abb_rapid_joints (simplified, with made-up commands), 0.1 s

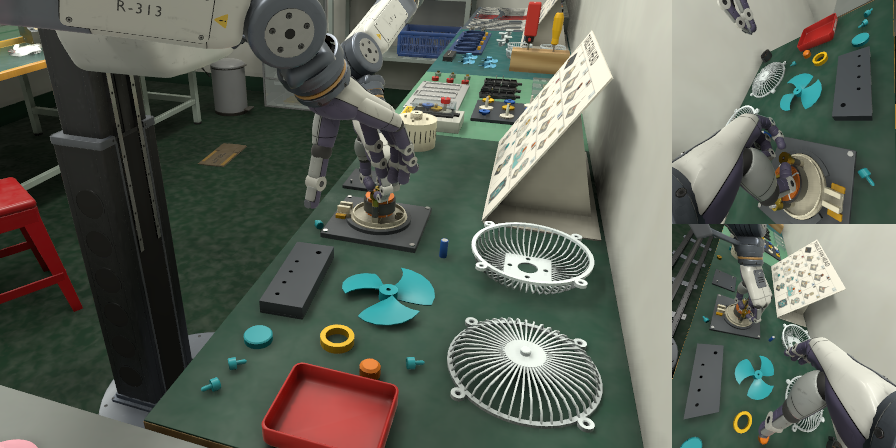R joints 108 75 -118 118 105 -44 -27, 458 -259 193, 0 -1 -100, 49 87 0, 96, tips 15 -12 123, 21 106 124, 4 106 125, -13 107 122, -28 104 102. L joints 80 25 -111 116 34 -54 66, 431 -31 68, 2 3 -100, -69 72 0, 9, tips 16 -30 107, 21 -64 108, 7 -44 74, -10 -41 65, -21 -39 59. Torso joints 730. Base. Camera 628 -820 459, -28 83 -48, 95 32 0
T_ROB_R: MoveAbsJ [107.7,75.2,-117.7,117.9,104.7,-44.3,-26.8], v10, fine, tool0;
T_ROB_R: g_MoveTo 96.0;
T_ROB_R: Set_thumb [15.0,-12.0,123.1];
T_ROB_R: Set_index [21.1,105.7,124.2];
T_ROB_R: Set_middle [4.0,106.3,125.3];
T_ROB_R: Set_ring [-12.5,106.7,121.6];
T_ROB_R: Set_little [-28.1,104.4,102.2];
T_ROB_L: MoveAbsJ [79.8,25.2,-110.6,116.4,33.8,-53.9,66.0], v10, fine, tool0;
T_ROB_L: g_MoveTo 9.2;
T_ROB_L: Set_thumb [15.8,-29.7,106.8];
T_ROB_L: Set_index [20.9,-64.1,107.6];
T_ROB_L: Set_middle [6.7,-43.7,73.7];
T_ROB_L: Set_ring [-9.5,-41.1,65.5];
T_ROB_L: Set_little [-21.0,-39.0,59.1];
Set_torso [729.6];
Set_base [0.0,0.0,0.0];

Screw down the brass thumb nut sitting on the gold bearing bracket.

T_ROB_L: g_MoveTo 6.8;
T_ROB_L: Set_thumb [18.8,-31.7,105.8];
T_ROB_L: Set_index [17.9,-60.1,106.6];
T_ROB_L: Set_middle [6.7,-43.7,73.3];
T_ROB_L: Set_ring [-9.6,-41.2,64.8];
T_ROB_L: Set_little [-20.7,-39.0,59.2];
Set_base [0.0,0.1,0.0];
